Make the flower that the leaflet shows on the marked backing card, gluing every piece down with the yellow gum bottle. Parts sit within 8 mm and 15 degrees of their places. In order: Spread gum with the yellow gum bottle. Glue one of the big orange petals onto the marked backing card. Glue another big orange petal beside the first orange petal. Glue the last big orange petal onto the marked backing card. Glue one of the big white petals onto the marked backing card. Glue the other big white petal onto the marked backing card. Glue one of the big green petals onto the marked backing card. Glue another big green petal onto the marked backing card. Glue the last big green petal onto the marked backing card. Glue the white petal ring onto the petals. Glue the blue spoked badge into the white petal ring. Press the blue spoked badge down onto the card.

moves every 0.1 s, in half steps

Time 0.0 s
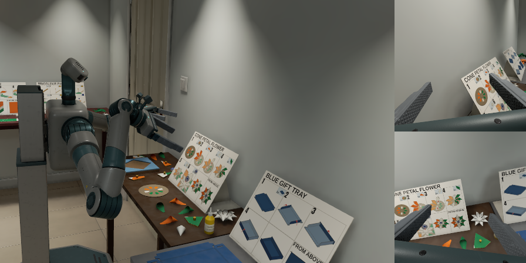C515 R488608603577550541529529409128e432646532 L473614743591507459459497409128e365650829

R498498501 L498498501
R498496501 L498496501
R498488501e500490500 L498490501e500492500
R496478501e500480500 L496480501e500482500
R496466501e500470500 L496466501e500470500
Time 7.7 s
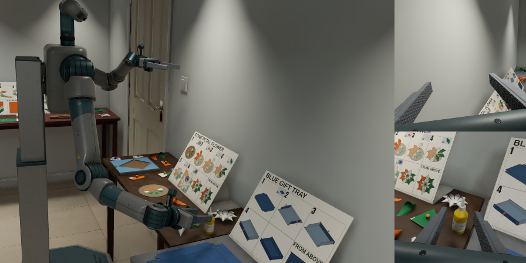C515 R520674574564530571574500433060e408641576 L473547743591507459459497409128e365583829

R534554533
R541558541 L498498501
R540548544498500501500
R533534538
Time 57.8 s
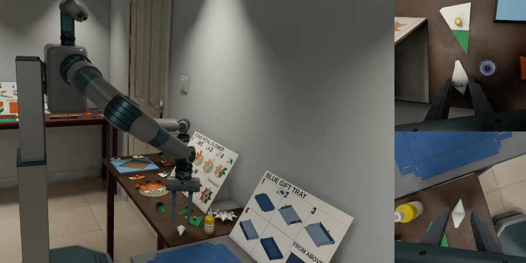C515 R497683577500599488400500500047e445568537 L495693742506600493437509577035e406625755

L485446499
L467424496
L429416489500502500500e457528531
L391424483501504502500
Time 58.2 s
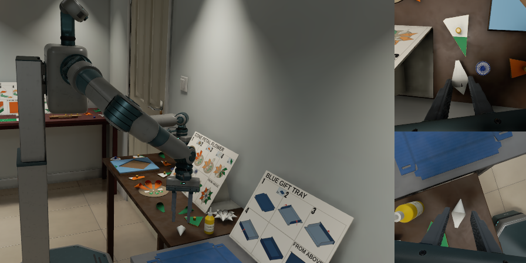C515 R497683577500599488400500500047e445568537 L490683741507600493437509577035e402627758

L360440476499506503500
L348454467499508503500e411550536
L358468445499508503500e428530549
L380478417499508503500e460502557
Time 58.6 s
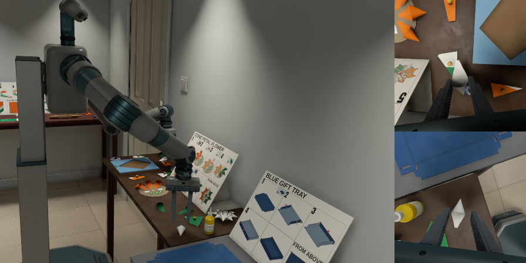C515 R497683577500599488400500500047e445568537 L467673736507600494440510579035e386636765

L427494385499508504500e511476541
L474506363497508505500e558456517
L519518353497508503500e588452473
L547522354497506503500e590462433
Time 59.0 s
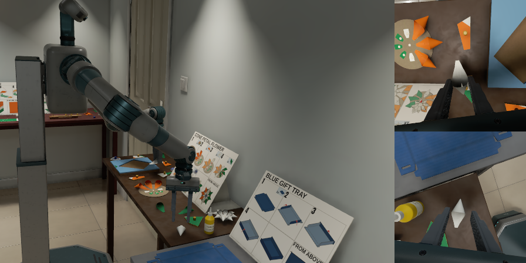C515 R497683577500599488400500500047e445568537 L460674715505600494444508582035e392631769

L563528357498506501500
L567530364497506499500
L562536381499506498500
L552538401
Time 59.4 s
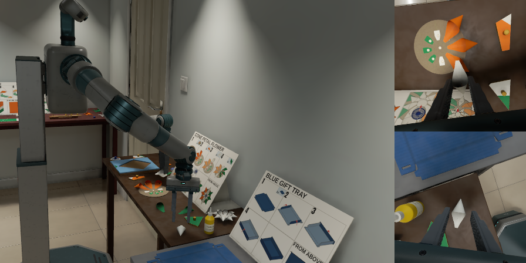C515 R497683577500599488400500500047e445568537 L471679692504600493446508584035e404627751

L535536434
L521530462
L508520485
hold
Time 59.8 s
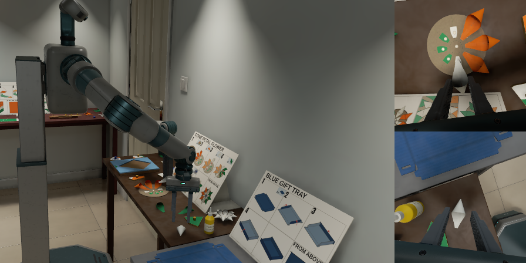C515 R497683577500599488400500500047e445568537 L476685683504600493447508584035e408626742

hold
hold
L497510497499504498500
L496524493
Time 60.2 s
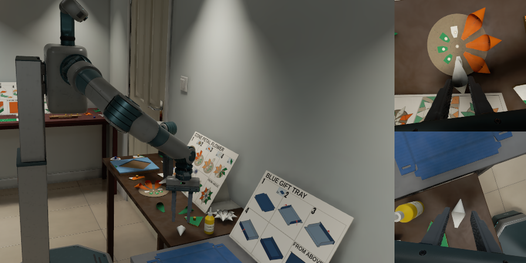C515 R497683577500599488400500500047e445568537 L476685682505600492447509585035e407626742

L496536493500506500500
L496536495
L497528497
L496520499
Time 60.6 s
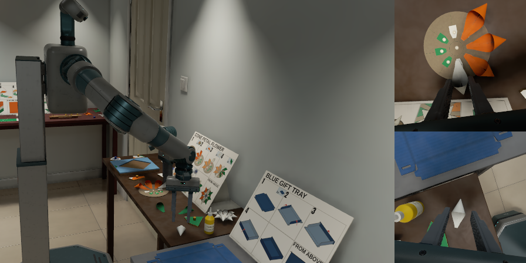C515 R497683577500599488400500500047e445568537 L476692681504600492450509586035e406627740

hold
hold
hold
hold
L498498501500500500510
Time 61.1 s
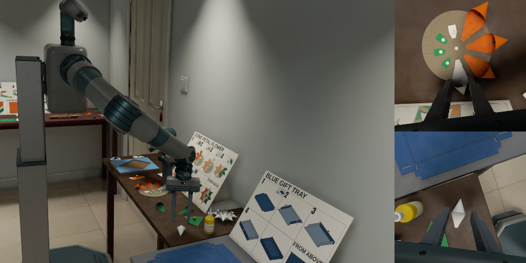C515 R497683577500599488400500500047e445568537 L476693681504600492450509586035e406627740

L498498501500500500506
hold
hold
R498496501500494500500 L498492501
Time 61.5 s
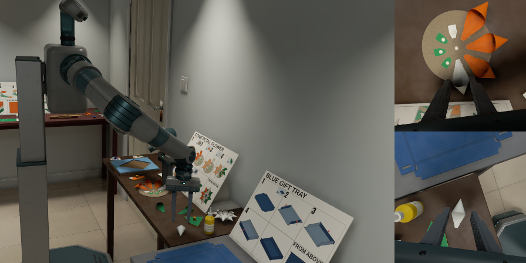C515 R497683577500599488400500500047e445568537 L476693681504600492450509586041e406627740

R498496501499480503500 L498480501
R498494501500458506500 L498458507e511488513
R496494501499430509500 L495432516499498498500e514486523
R496492501499406511500 L491418543500490500500e508488544
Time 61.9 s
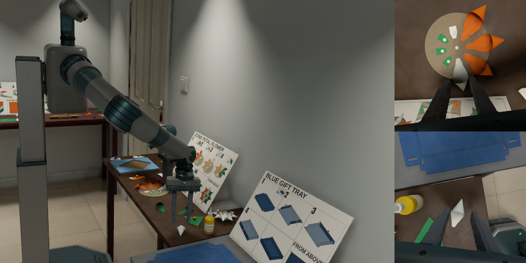C515 R497683576500599488402497480047e445568537 L476687682505600492450509586041e407626742

R496492501500392513500 L483418583501476502500e493494563
R498492501500386513500 L478430621501462502506e478502581
R499492503501386515500 L475448643501448504500e463510588
R496494501501384515500 L472466652501440504500e454514584
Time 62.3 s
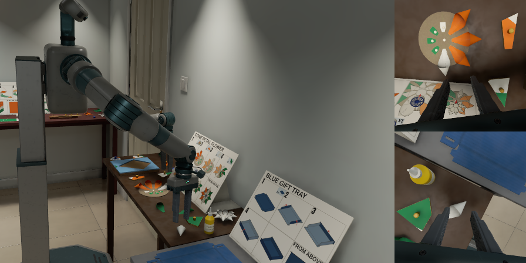C515 R497682577500599488435491425047e445567537 L473675699506600493435509575047e404627755

R498494501501384515500 L473478656501436504500e455506593
R498496501500384513500 L472484659503436503500e458490609
R498498501500384513500 L472488659503436503500e461476618
R496500501500384513500 L471492657503436501500e453478608
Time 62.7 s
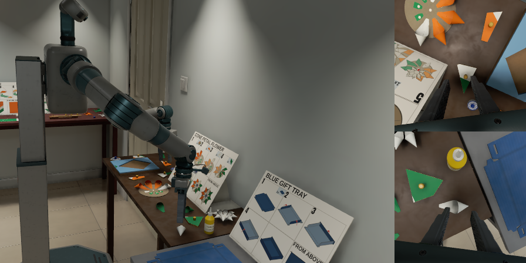C515 R497682577500599488498488401047e445567537 L469672725506600497411507546047e395626773

R498500501501384515500 L473496656501436502500e445488589
R498500501501384515500 L473498656500436500500e439496572
R498500501501384515500 L473498656500438500500
R498502501500386513500 L471502657502438499500
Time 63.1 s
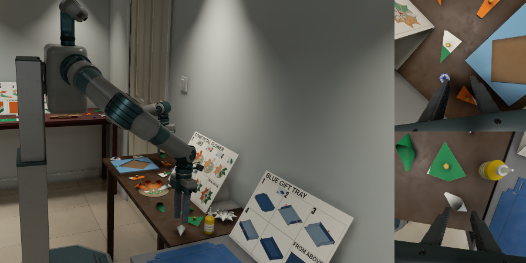C515 R497682577500599488562491422047e446566537 L464672752506600499401507510047e385625787

R498502501500386513500 L471504657502436499500
R498502501500392513500 L471508657502436499500
R498502501499404511500 L473508656501436497500e448490546
R498500501499426509500 L473514656501438497500e452488545
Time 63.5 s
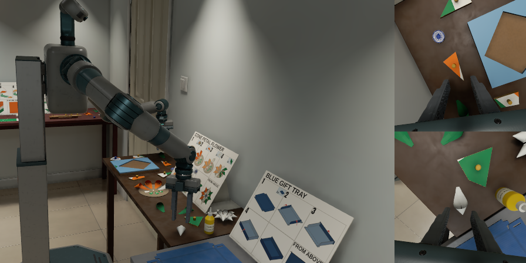C515 R497683577500599488597497475047e446567537 L460673778507600502404507472047e374625795

R498500501500448506500 L473520656503442497500
R496500501499468504500 L475530643503452497500
L478538621501466497500
L484542587501480497500
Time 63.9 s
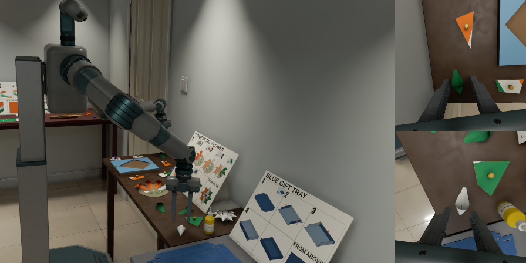C515 R497684577500599488600500500047e446567538 L456678803507600504417508445047e367623801

L488538554
L494528525
hold
L499506503
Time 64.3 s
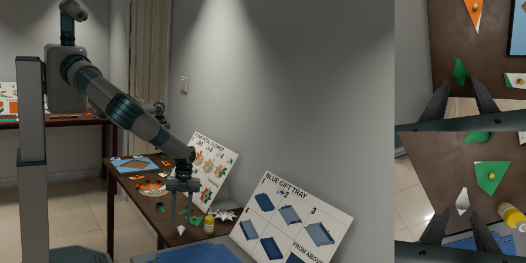C515 R497684577500599487600500500047e446567538 L455683810507600505419509442047e365623802

hold
hold
hold
R503514501e509504508
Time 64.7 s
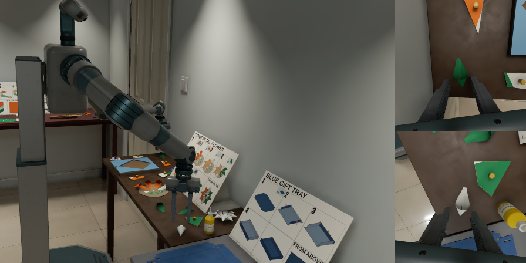C515 R497684577500599487600500500047e446567538 L455683810507600505419509442047e365624802

R504530501e516516516
R504546501e522522522
R502548499e517526520
R499538503
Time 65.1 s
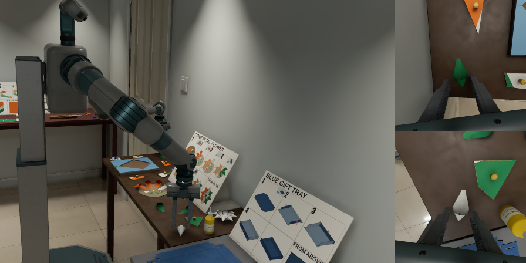C515 R498691577500599487600500500047e449570540 L455683810507600505419509442047e365623802

R498524501
R496512501
R498504501502502499485 L496498501
hold
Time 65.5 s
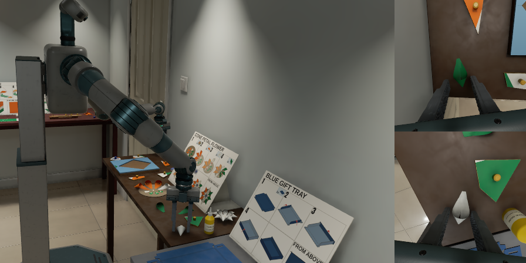C515 R498694577500599488600500499036e449572541 L455683810507600505419509442047e365624802

hold
hold
R498496501
R498486501
R497474503
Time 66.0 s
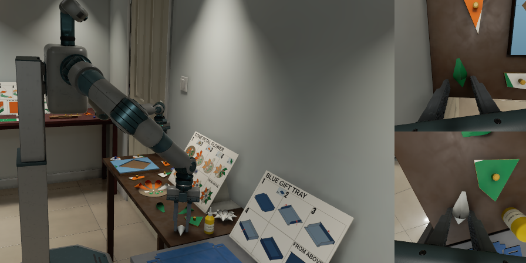C515 R498693577500599488600500499035e449571541 L455683810507600505419509442047e365624802

R490452514
R478436530498504501500
R457438562498516501500
R437450592498526501500
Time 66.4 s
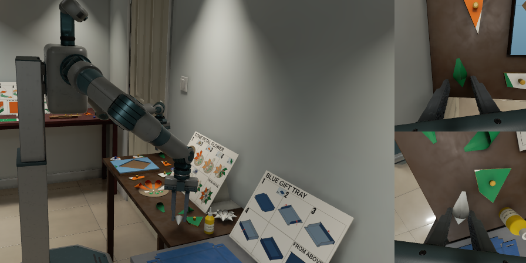C515 R494684583499599488600500494035e448568539 L455683810507600505419509442047e365624802

R424468615500538500500
R420478623500544500500
R417486626501548502500
R419490625501548502500
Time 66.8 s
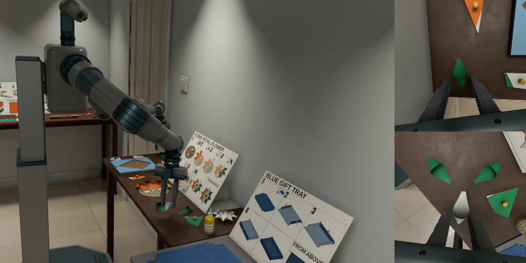C515 R481680604497599488595500469035e451572543 L455683810507600505419509442047e365624802

R417494626501548502500e541550554
R416496624500548500500e543552562
R416498624500548500500
R416498624500548500500
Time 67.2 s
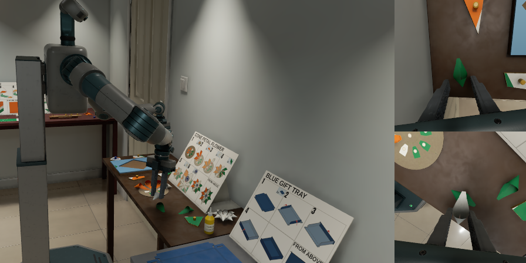C515 R467680625493599490583500444035e458580552 L455683810507600505419509442047e365623802

R419502625500548500500
R419502625500548500500
R418506623500548500500
R420508621500544500500e522580600
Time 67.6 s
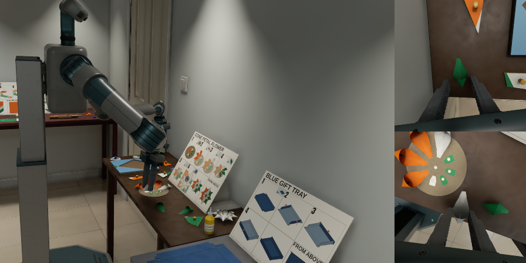C515 R453681646491599492564499423035e463594567 L455683810507600505419509442047e365623802

R428514608502534499500e516570596
R439518591502524499500
R455520563
R473520538
